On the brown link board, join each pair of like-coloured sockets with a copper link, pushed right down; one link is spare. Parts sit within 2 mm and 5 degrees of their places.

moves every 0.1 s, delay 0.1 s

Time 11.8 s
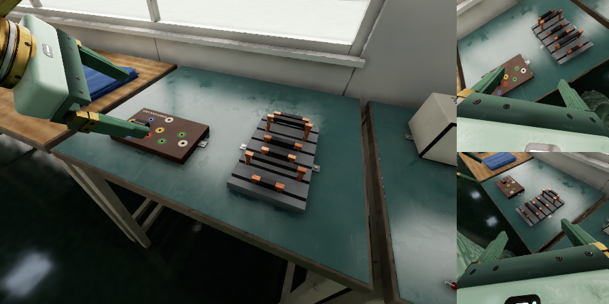C545 R566522273456557570580488559110e636544217 L462539320546571554544535417110e379542287

hold
R500497499e500495494 L500497499e499496499
R499491498e500486484 L499490498e497487494
R499483497501500500500e500476478 L499482498501500500500e496479491
R499476497e499470479 L499476497e498475493
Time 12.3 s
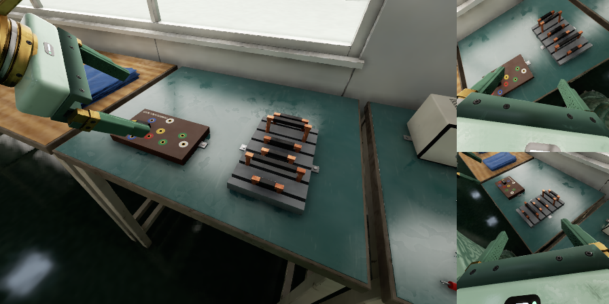C545 R567522275456557570580488559110e637543214 L463539322545570554544535417110e378542288

R500472498e498468485 L500472498e500474496
R500473499e498470489 L500473500e501474496
R499478499e498476492 L500478500e500479495
R500479500e498477493 L500478499e500479495
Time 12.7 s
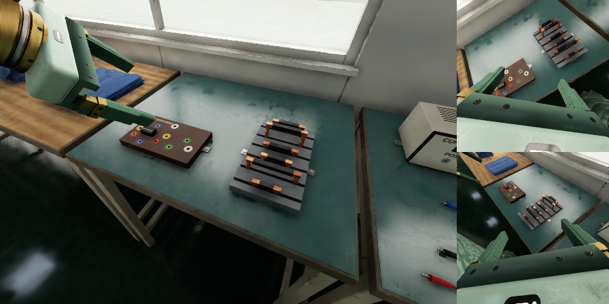C545 R568520279456557570580488559110e637540213 L464537327546571554544535417110e380541291

R500480501e498477493 L500479500e500479495
R500479500e498478494 L500480500e500480495
R500479500e498478494 L500480500e500479495
R500479501e498478495 L500479501e500478495
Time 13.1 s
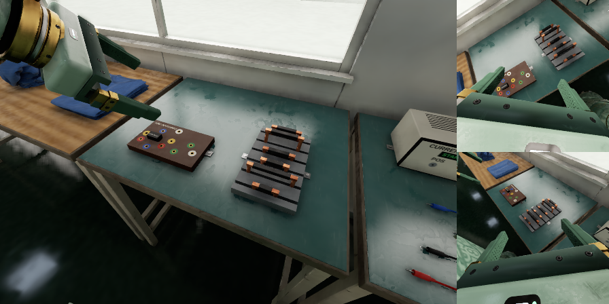C545 R569521284456557570580488559110e638539215 L465538331545571554544535417110e381541293

R501483501e498478492 L500483501e499480494
R501490501e498483490 L501490501e498485494
R500497500499500500500e499491494 L500496500499500500500e499492496
R500499500 L500499500
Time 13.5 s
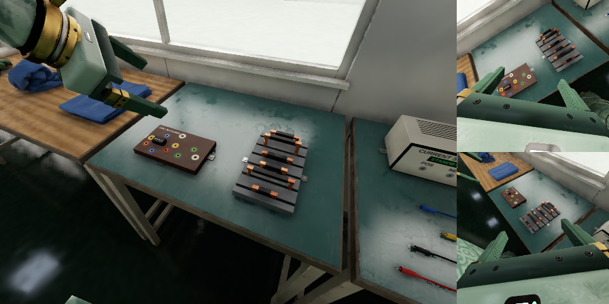C545 R570524287456557569579489560110e638539214 L466541334545571554544535417110e381541294

hold
hold
hold
B500501498
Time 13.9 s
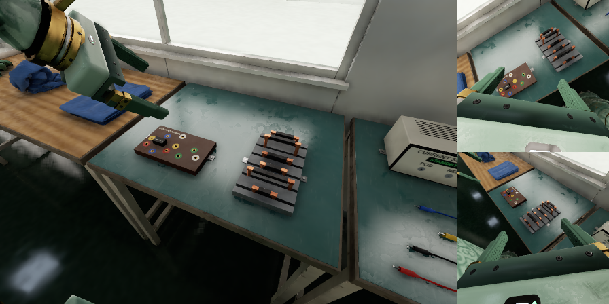C545 R570523287456557569580489560110e638539214 L466541334545571554544535417110e381541293

B501504490
B503508476
B506513460
B508518447
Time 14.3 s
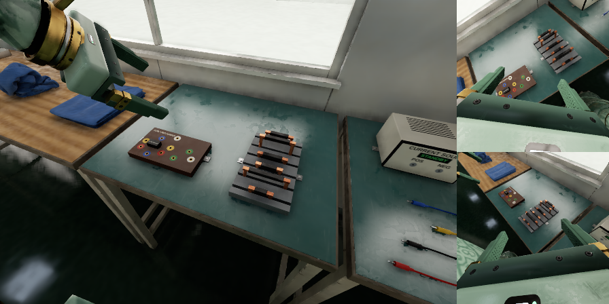C545 R570523287456557569580489560110e638539217 L466541334545571554544535417110e381541291

B509521437
B509523431
B510524429
B510524430
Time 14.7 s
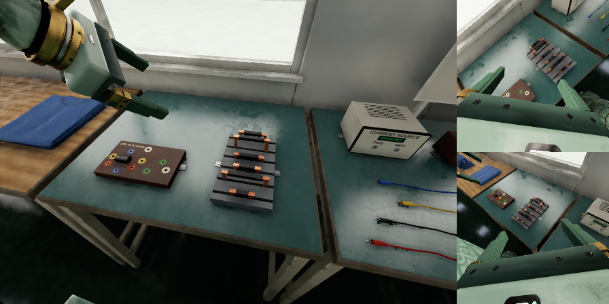C545 R570523287456557569580489560110e638539215 L466541334545571554544535417110e381541294

B509522435
B508519444
B506516455
B504511470
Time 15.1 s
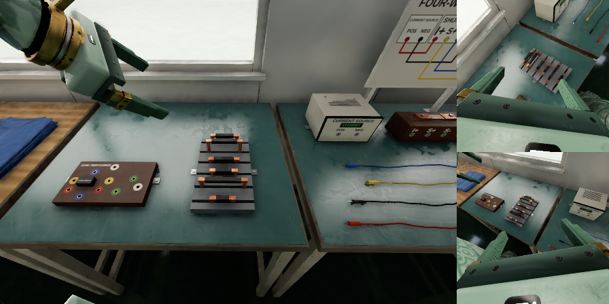C545 R570523287456557569580489560110e638539216 L466541334545571554544534417110e381541292

B502505485
hold
hold
hold
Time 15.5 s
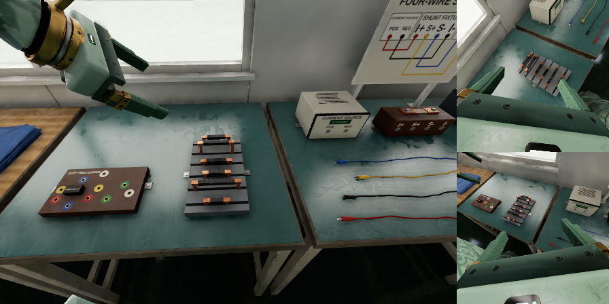C545 R570523287456557569580489560110e637539215 L466541334545571554544535417110e381541294

hold
hold
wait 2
L500499500
L501498502500499498500
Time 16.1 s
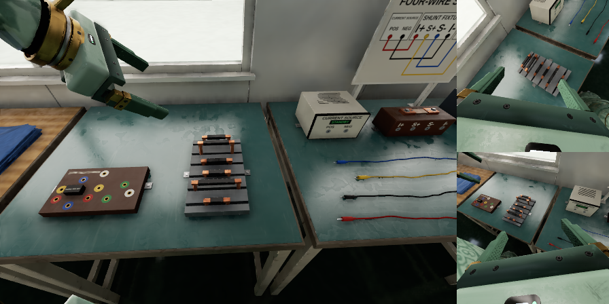C545 R570523287456557569579489560110e638539214 L466541334545571554544535417110e382541294

L503497504501498496500
L505495506502496495500
L506493508502495492500
L507490511502494490500e500500500
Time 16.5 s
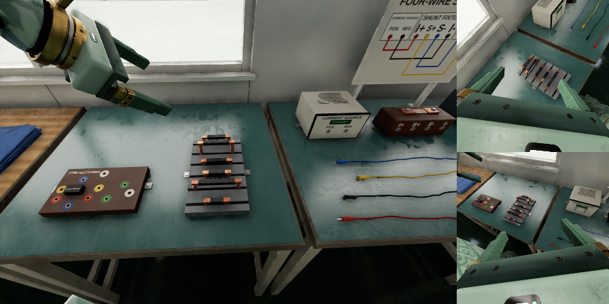C545 R570523287456557569580489560110e638539214 L468539336547567557549533420110e382542294

L508488514503493488500
L510485515504493486500e501501501
L512483516505493483500e501504501
L512480517506493481500e501506501
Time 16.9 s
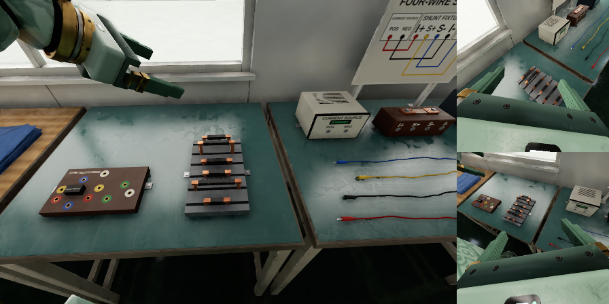C545 R570523287456557569580489560110e638539214 L472534343553555565563526427110e383542295

L512476517507494480500e503505502
L513472516508495479500e501505502
L513470513509497477500e502505501
L513468511510499476500e502507501
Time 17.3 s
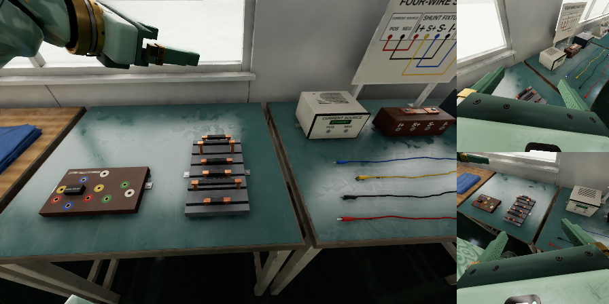C545 R570523287456557569580489560110e638539214 L478522351561527575576510435110e384544296

L513466508511501476500e503508502
L513465503512503477500e504508503
L513465497513506478500e503508502
L514466490514510479500e502509501
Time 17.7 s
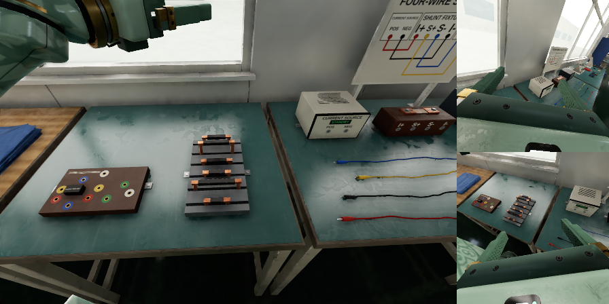C545 R570523287456557569580489560110e638539214 L483509353566497575575497434110e386547297

L515470484514513481500e504510502
L516475478515515484500e505511502
L517481471515518487500e505511502
L519489466514520492500e505511502
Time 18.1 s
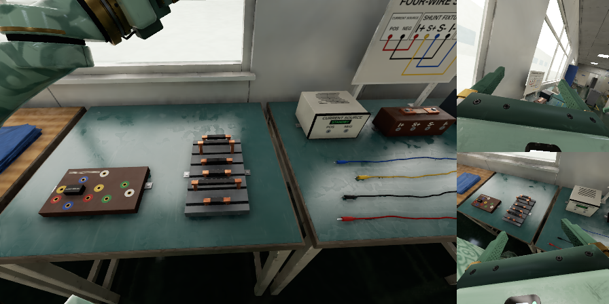C545 R570523287456557569580489560110e638539214 L490497346574464557559495420110e387551298

L520499462514521496500e505511502
L521508460513522500500e506511502
L521519459511522506500
L521528461510521510500e505510501
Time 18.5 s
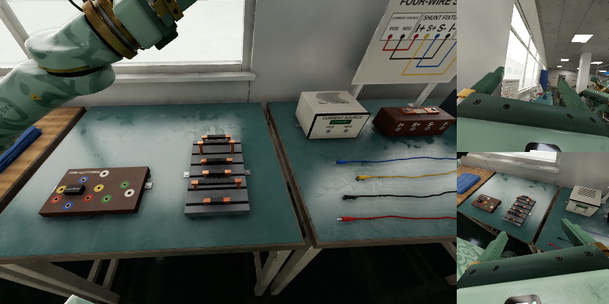C545 R570523287456557569580489560110e638539214 L499498330586454524531509406110e389555299

L520538464509520514500e506512501
L518547468507518518500e505511501
L516554473505516522500e505510501
L513559479504513524500e505508501
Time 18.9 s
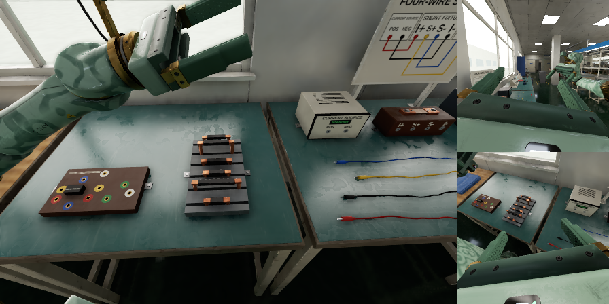C545 R570523287456557569580489560110e638539215 L507515315596473494501524403110e392560299

L508562486502509526500e504508500
L504563492501505527500e504508500
L500562498500502527500e504507500
L497560502499499527500e504506500
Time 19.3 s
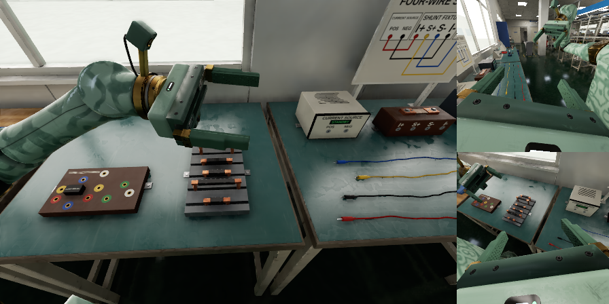C545 R570523287456557569580489560110e638539215 L510542310598510482480522404110e393564299

L493556506498497526500e504506500
L490553509498495525500e504506500
L488548511498493523500e503506500
L487543512498491521500e503505500
